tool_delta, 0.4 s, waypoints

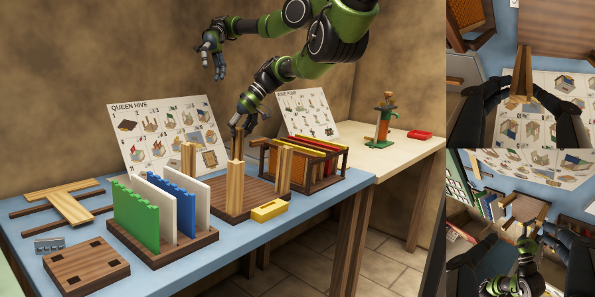R -34 86 1195, 3 82 -57, 49 48 72, 75, tips 0 -46 146, 12 46 147, -12 46 147. L 62 281 1107, -25 91 32, -74 3 -67, 24, tips 0 20 145, 12 -21 146, -12 -20 146. Base. Camera 455, 1 29 96, 100 -3 0

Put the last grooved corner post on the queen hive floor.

R500500500500500500501t500500500i500501500m500501500 L508500517500499500485t500487495i500513496m500514495 B500500500
